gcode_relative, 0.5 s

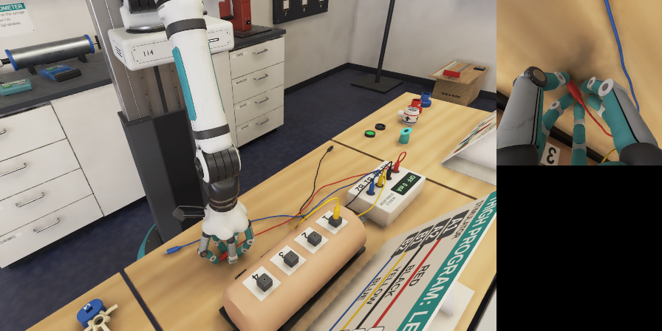R 584 -73 18, 0 -2 -100, -4 100 -2, 36, tips 0 -36 147, 18 -5 148, 12 17 147, -12 17 147, -17 -5 148. Base. Camera 1012 -244 581, -71 40 -58, 52 85 -6

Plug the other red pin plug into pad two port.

G91 G1 X0.0 Y0.0 Z0.0 A0.0 B0.0 C0.0 S35.5
M100 (thumb) 0.0 -1.6 -2.4
M100 (index) -9.7 2.1 -3.8
M100 (little) 9.5 2.4 -3.6
